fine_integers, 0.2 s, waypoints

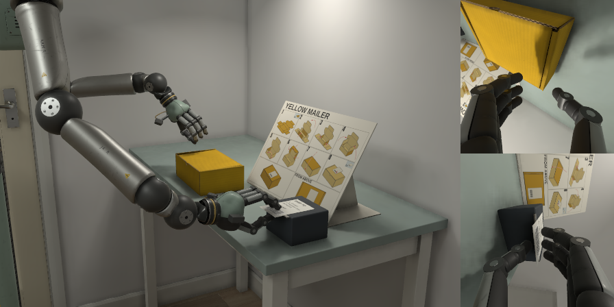R 534 -551 78, 98 6 -17, 17 1 99, 15, tips 0 -18 145, 23 16 146, 0 15 147, -23 17 146. L 565 47 130, 47 -42 -78, -3 87 -49, 50, tips 0 35 145, 23 -33 147, 0 -32 147, -23 -33 147. Base. Camera 4 -1523 526, 39 88 -27, 91 -40 0
53389,-55109,7766,13054,13831,11679,1472,0,-1768,14476,2303,1556,14645,0,1474,14677,-2303,1691,14633,56507,4666,13024,-2050,25844,-6722,4961,0,3490,14503,2303,-3259,14658,0,-3241,14664,-2303,-3295,14674,0,0,0

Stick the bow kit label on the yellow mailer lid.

53383,-55093,7758,13061,13828,11686,570,0,-1268,14476,2303,1056,14645,0,974,14677,-2303,1291,14633,56495,4646,13035,-2049,25849,-6710,5005,0,3481,14512,2303,-3270,14654,0,-3259,14660,-2303,-3253,14671,-1,2,-2
